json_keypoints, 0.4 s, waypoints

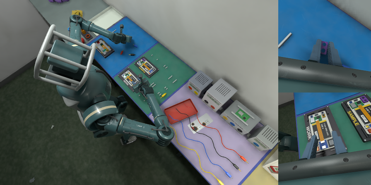R 317 26 67, -7 82 -57, 100 9 0, 36. L 461 440 41, 56 43 -71, 61 -79 0, 17. Base. Camera 199 -543 1110, 8 41 -91, 88 -45 -12
{"right": {"points": [326.1, -72.5, 134.7, 289.3, 23.3, 66.4, 345.1, 28.5, 66.6]}, "left": {"points": [393.6, 388.7, 125.5, 472.1, 425.6, 40.6, 449.5, 455.1, 40.6]}, "base": [0.0, 0.0, 0.000]}

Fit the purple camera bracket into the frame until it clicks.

{"right": {"points": [351.8, -207.1, 166.4, 351.7, -107.0, 94.6, 405.4, -122.7, 94.4]}, "left": {"points": [343.3, 358.6, 141.7, 429.5, 360.7, 56.8, 423.2, 391.4, 57.0]}, "base": [-0.1, 0.0, 0.000]}
